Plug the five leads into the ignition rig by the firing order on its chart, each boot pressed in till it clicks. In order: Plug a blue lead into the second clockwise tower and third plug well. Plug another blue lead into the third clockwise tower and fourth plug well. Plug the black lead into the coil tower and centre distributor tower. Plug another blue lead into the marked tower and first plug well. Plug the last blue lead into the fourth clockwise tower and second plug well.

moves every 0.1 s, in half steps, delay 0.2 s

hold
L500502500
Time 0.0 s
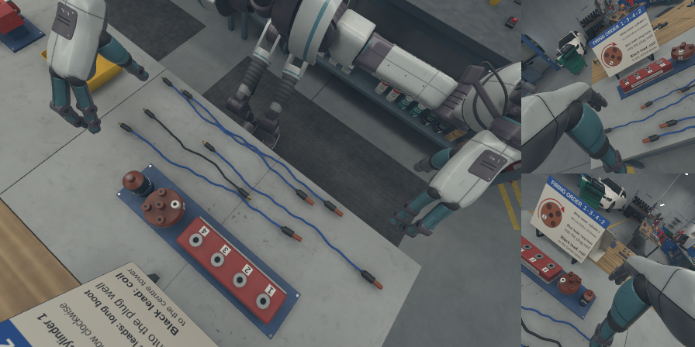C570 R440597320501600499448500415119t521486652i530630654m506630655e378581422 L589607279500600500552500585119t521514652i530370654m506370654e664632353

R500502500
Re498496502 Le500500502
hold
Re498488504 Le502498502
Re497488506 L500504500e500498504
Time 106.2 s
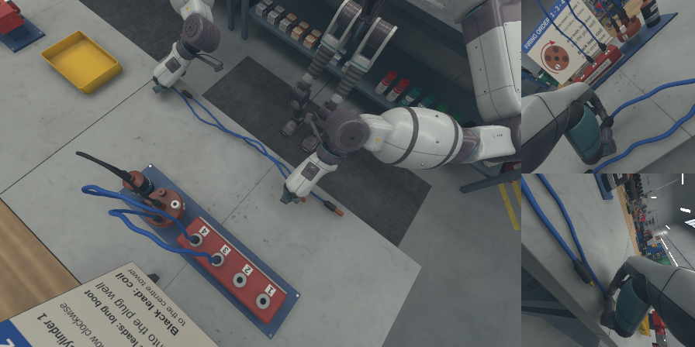C570 R429674396455581537436500423003t525541633i527573635m509556578e447599506 L544665294505600496567500575005t524460632i527425635m509444578e674615318

L482468516527500529500
L480468516527500529500
R500498500 L480470518527500531500
L478470520527500531500t501490497i502510495
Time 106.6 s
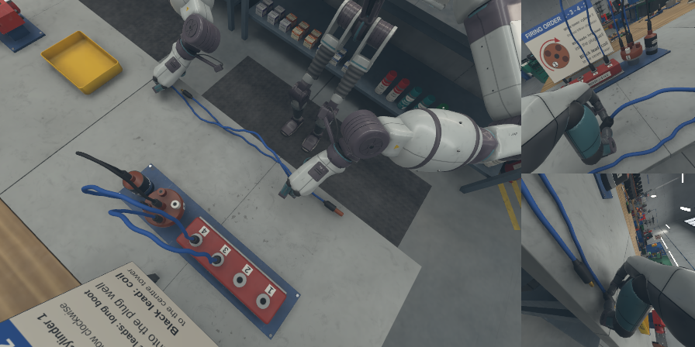C570 R429674396456581538435500424003t525541633i527573635m509556578e447600505 L540659298487598512567500575005t524460632i527425635m509444578e679614318

R500496500500502500500 L473472523527500529500t501489496i502511494
R500496500 L469472527525500529500i502512494
R500496500 L467472529525500531500e509512507
R500496500 L469474529525500531500
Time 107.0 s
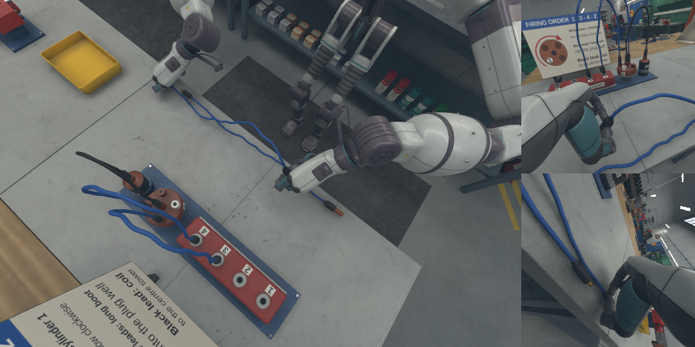C570 R429674396456581538434500424003t525541633i527573635m509556578e447599505 L533652304467590530567500575005t524460632i527425635m509444578e683615320

R500494500496502496500e500490504 L471476527525500527500
R502494500493502491500 L473478525524500525500
R500494498486502482500 L474480521520500522500t502491496i502511494
R500498498478500476500 L476486522516500518500t502492497i502509495
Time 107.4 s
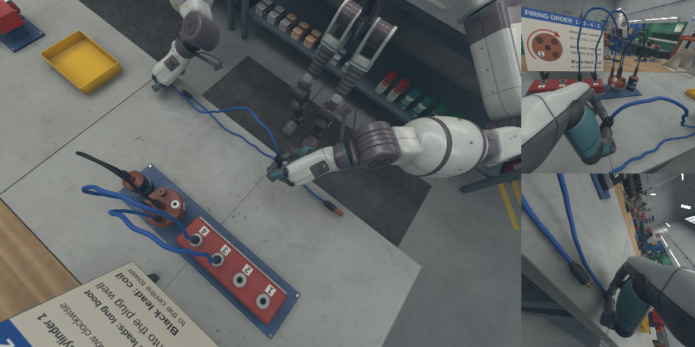C570 R429673396458583537434500425003t525541633i527573635m509556578e447599505 L526645310451575544567500575005t524460632i527425636m509444578e684618322

R498494500475500471500t500505498i501495497 L478484520514500518500t501493498i501508496
R500494500475500471500t500507497i501493496 L480486518513500515500t501496499i501506498
R500496498473502471500t500508497i501492496 L480488518513500515500t500495498i501506497
R500498498473502471500t501509496i502491495 L478488518513500515500t501496498
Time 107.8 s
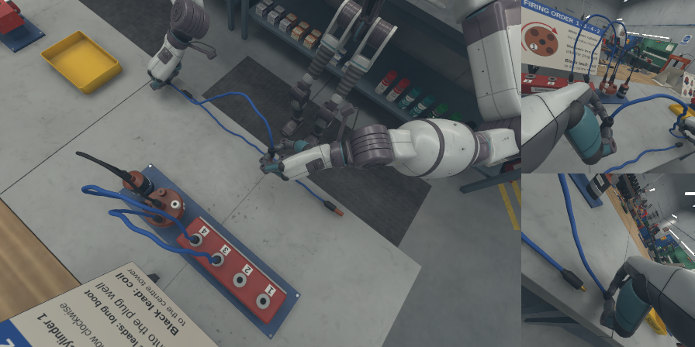C570 R430672395475594522434500425003t524541633i527573635m509556578e448597516 L520641315441561553567500574006t524461633i527425636m509444578e683623323

R500496496473500469500t501510496i502490495e507488547 L478488516513500515500
R503494494473500469500t501512495i502489494 L478486516513500513500
R503490490473500469500 L481490512509500509500
R506488482473500471500t502513495i503488494 L483490510505498507500
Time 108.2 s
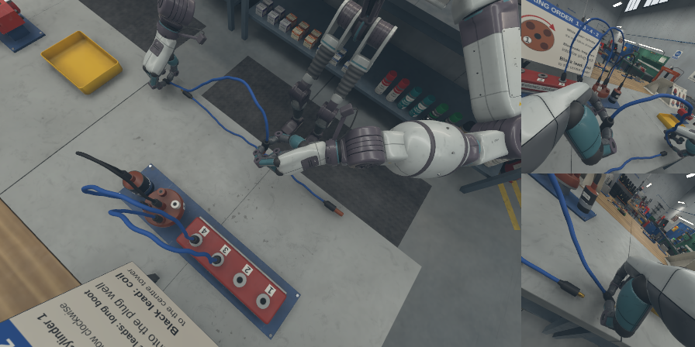C570 R432671393496600504433500426003t524541633i527573635m509556578e450596525 L515638319435550558567500574006t524461632i527425635m509444578e680628324

R510488479473500471500 L485492507504498504500
R513486475473498471500 L485494505
R511484475473498469500 L484492502502500502500
R513484473473500469500 L484494502502498502500
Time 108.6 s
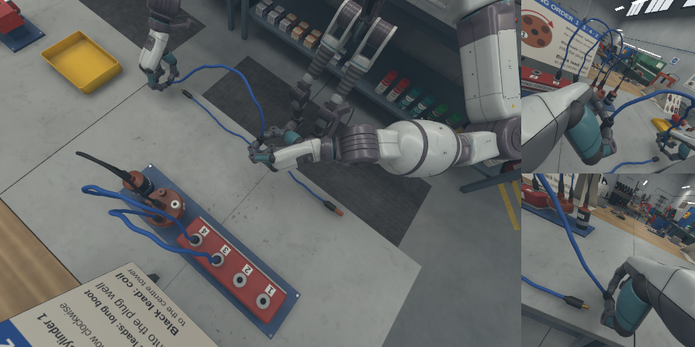C570 R434668388516598485434500425002t524542633i529573635m509556578e451596530 L512635320433546559566500575006t524461632i527425635m509444578e678629324

R516476465473500471500 L484496500500498500500e486498495
R520468458475498471500 L486498495498498498500
R525458448475498469500t502510496i500489494e496502483 L489502489494498495500
R530452443475498469500i500488493 L489506485493498493500
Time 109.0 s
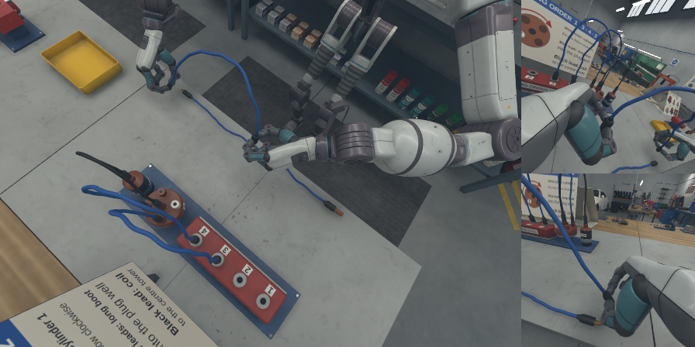C570 R439663380536588468434500424002t524542633i529573635m509556578e451597530 L509634320433546558565500576006t524461632i527425635m509444578e675629323

R530446439475498471500i500489494 L487508485493498491500
R533444437477498473500t502511495i501488493 L485512486493498489500
R531440437478498476500t502512494i502487493 L483518488491496489500
R530440439482498478500t502510495i502489494 L481520488491496491500t500494498
